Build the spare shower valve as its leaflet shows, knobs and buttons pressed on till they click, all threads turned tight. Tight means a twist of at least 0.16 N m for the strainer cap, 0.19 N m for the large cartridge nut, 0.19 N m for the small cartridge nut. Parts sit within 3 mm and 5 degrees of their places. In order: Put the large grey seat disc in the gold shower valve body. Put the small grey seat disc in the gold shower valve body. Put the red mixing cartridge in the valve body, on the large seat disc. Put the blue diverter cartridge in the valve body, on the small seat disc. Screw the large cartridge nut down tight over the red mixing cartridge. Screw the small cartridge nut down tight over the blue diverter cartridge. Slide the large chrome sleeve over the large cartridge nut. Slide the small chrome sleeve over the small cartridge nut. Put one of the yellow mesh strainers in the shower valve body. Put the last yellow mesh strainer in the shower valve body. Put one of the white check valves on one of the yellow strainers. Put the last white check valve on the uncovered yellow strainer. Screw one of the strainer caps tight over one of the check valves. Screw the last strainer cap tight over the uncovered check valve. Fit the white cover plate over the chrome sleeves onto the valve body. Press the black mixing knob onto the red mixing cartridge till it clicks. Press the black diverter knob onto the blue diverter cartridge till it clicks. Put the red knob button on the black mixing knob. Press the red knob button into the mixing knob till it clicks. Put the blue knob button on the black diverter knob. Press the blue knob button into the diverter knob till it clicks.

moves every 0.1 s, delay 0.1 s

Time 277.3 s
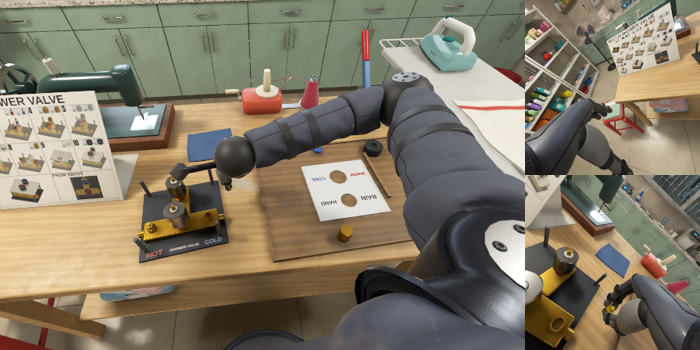C550 R478630350500600500470500595008t515534624i524556626m507558625r490543556l478542551e561567346 L370575227500600500565500424096t515512623i521394624m504394625r487393622l472396602e395584154 E470550

R479494471
R484495479
R490497486
R495499493
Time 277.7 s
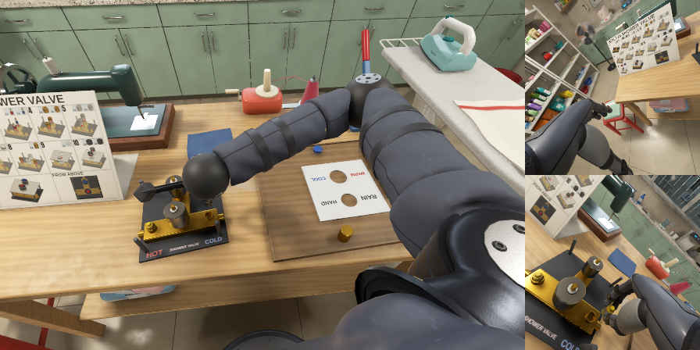C550 R468627336500600500470500596008t515534624i524556626m507558625r490543556l478542551e547568347 L370575227500600500565500424096t515512623i521394624m504394625r487393622l472396602e395584154 E470550

hold
hold
hold
hold
R501516500
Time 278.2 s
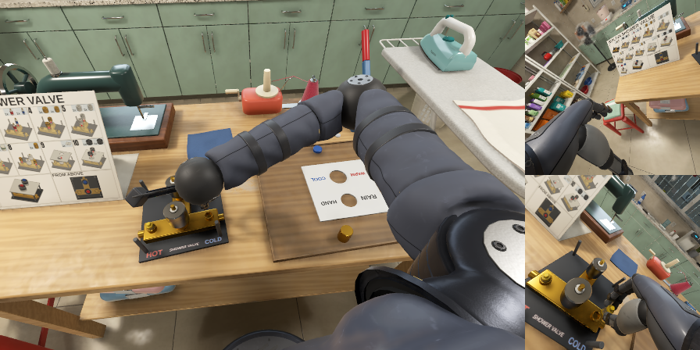C550 R465627334500600500470500595008t515534624i524556626m507558625r490543556l478542551e544568347 L370575227500600500565500424096t515512623i521394624m504394625r487393622l472396602e394584154 E470550

R502531499
R501529499e500513498
R500517500
R500508500t502512497
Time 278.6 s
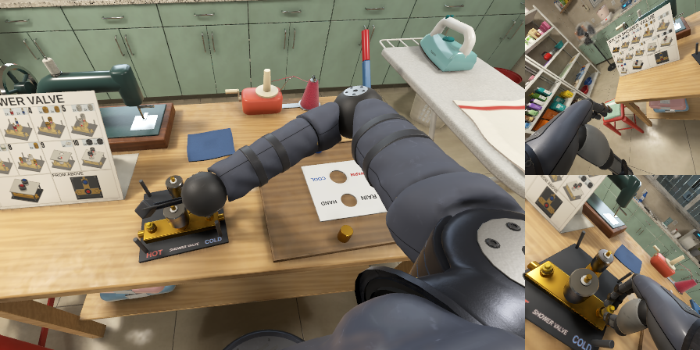C550 R466636333500600499470501595008t515534624i524556626m507558625r490543556l478542551e544573346 L370575227500600500565500424096t515512623i521394624m504394625r487393622l472396602e394584154 E470550

R500505499
R500502500
hold
hold
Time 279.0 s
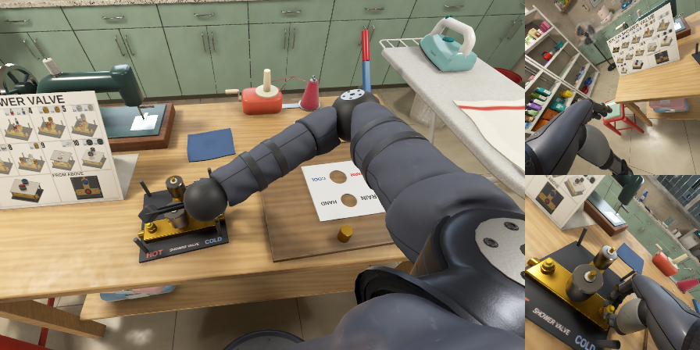C550 R466639333500600500470500595008t515534625i524556626m507558625r490543556l478542551e544575346 L370575227500600500565500424096t515512623i521394624m504394625r487393622l472396602e395584154 E470550

R500500500
Rt501509497i499495498m499496498
Rt500503499i500498499m500498499
R500501500t500499500i500501500m500501500
Rt500498500i500502500m500502500
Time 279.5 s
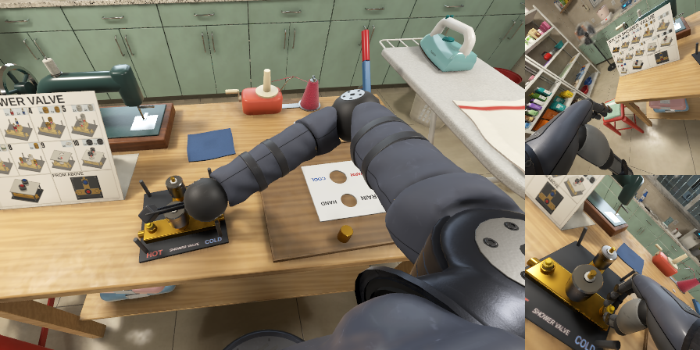C550 R466639333500600500470500595009t515534625i525556626m506558625r490543556l478542551e544575346 L370575227500600500565500424096t515512623i521394624m504394625r487393622l472396602e395584154 E470550

Rt500497500i500504500m500504500
Rt500496500i500505500m500505500
Rt500495500i499508500m500507501r500498504l500498504
Rt500497500i499506500m500504500r500499503l500499503
